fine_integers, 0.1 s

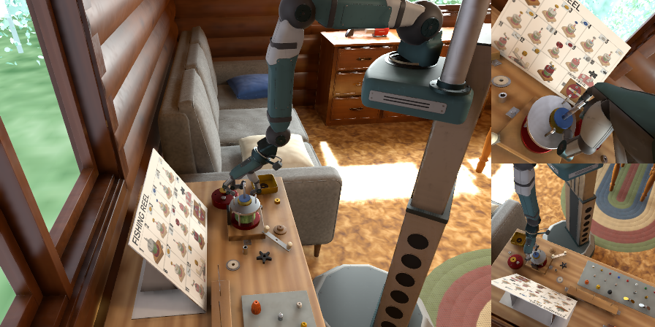R 430 327 108, -6 8 -100, 85 52 -1, 31, tips 15 16 107, 16 79 108, 7 44 73. Base. Camera -72 1126 839, 44 -72 -54, -86 -51 -1
43044,32699,10773,-14898,-26631,-627,3053,1544,1561,10720,1623,7854,10778,671,4374,7332,0,0,0

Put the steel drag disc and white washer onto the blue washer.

43336,32188,10723,-15017,-26567,-637,3080,1601,1521,10774,1625,7872,10733,598,4360,7380,0,0,0
